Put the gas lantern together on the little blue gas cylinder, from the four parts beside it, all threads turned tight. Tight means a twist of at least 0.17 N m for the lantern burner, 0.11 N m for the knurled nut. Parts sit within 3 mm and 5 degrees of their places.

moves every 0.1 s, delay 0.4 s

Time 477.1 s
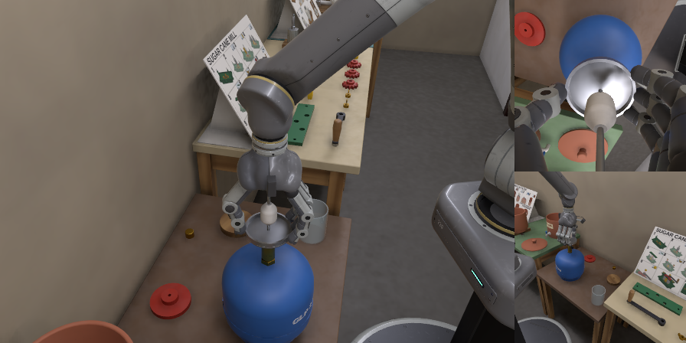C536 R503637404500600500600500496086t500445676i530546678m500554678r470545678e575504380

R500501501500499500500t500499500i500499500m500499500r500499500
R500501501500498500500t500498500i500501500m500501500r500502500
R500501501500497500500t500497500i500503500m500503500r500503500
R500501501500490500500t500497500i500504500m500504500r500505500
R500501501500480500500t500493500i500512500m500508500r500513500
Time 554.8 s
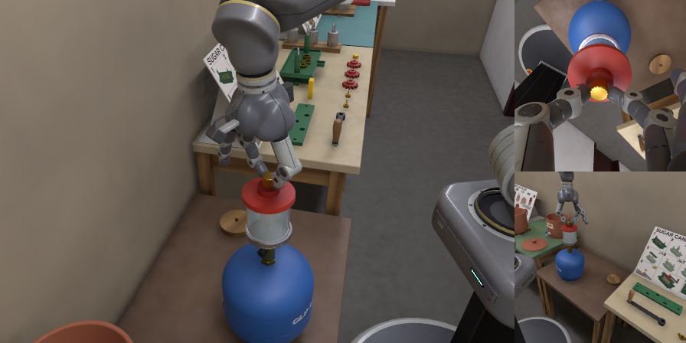C536 R503607404509599505452500588019t500476676i530596676m500518678r470595676e588500395

R499501499500547502500
R499501499500548501500
R499501499500548500500
R498501499500549500500
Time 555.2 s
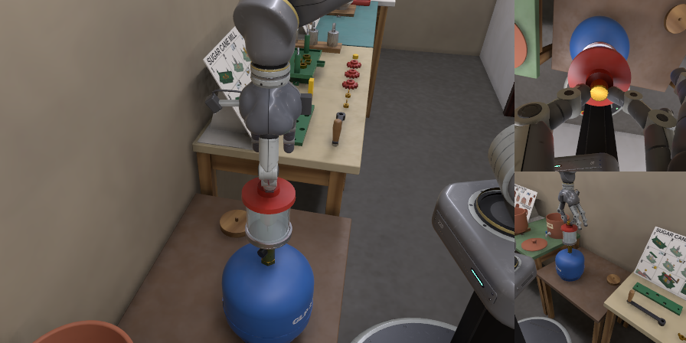C536 R504607404501600500525500597019t500476676i530596676m500518678r470595676e594499394

R498501500500549500500
R498501500500548500500
R498501500501535500500
R499501501501515501500
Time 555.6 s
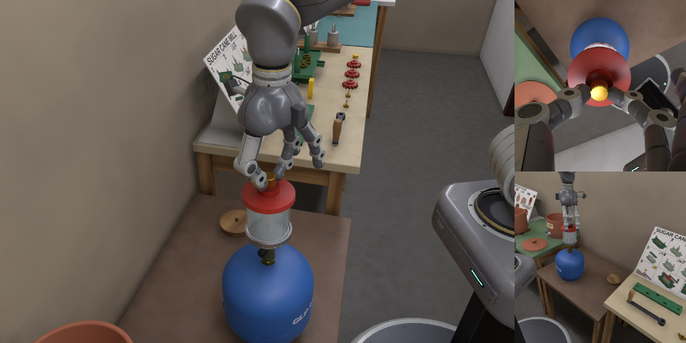C536 R504607403500600500584500554019t500476676i530596676m500519678r470595676e594499394

R499501501500503501500
R499501501500500500500
hold
R500500500500500500500
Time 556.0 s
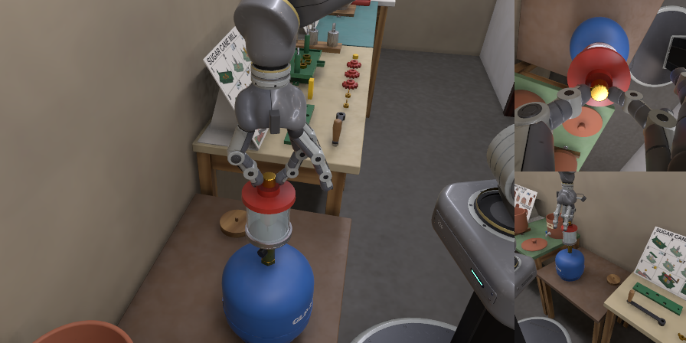C536 R504607403500600500600500507019t500476675i530596676m500519678r470595676e594499394

hold
hold
hold
hold
R499501501t500505498m500492497
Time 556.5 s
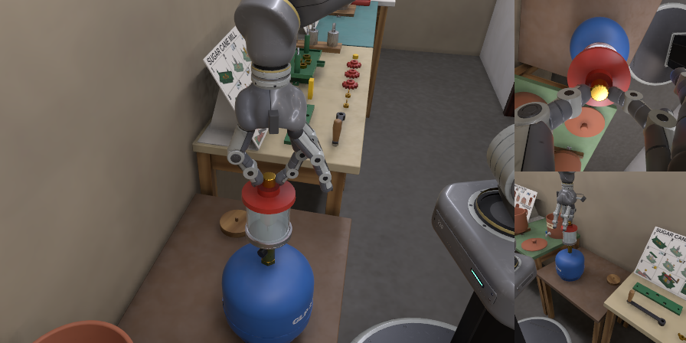C536 R504607403500600500600500506019t500476676i530596676m500519678r470595676e594499394

R499501501500499500500t500501500m500499500
R499501501501498500500t500498500m500501500
R499501501501496500500t500497500m500502500
R500501501500487500500t500496500m500503500
R500501501500476500500t500495500i500507497m500505500r500507497
R500500500500465500500t500498500i500517491m500505500r500516491
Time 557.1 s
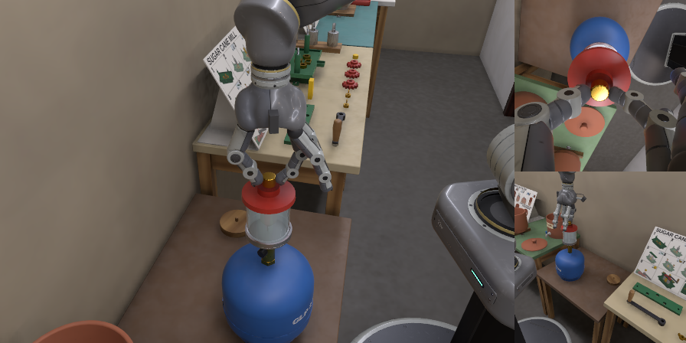C536 R503607403500600500600500507022t500476676i530596676m500521678r470595676e593499394

R500500500500457500500t500499500i500520488r500517490
R500500500500453500500i500518487r500516490
R500500501499452500500i500511491r500512491
R499500501499452500500i500508493r500510492
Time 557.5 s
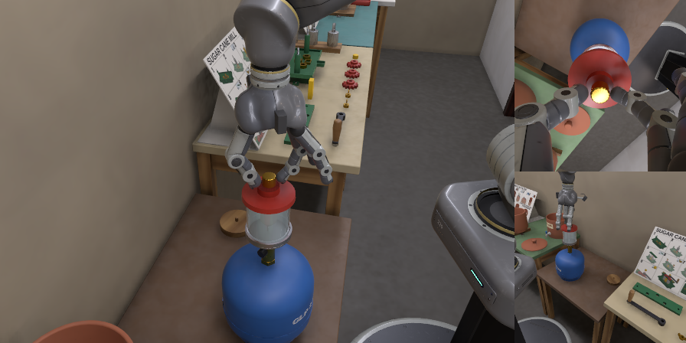C536 R503607403500600500591499541031t500471676i530603673m500525678r470602673e593499394

R499500500500453500500i500505496r500507494
R500500499500453500500r500505496
R500500500500452500500i500502499
R499500501500452500500
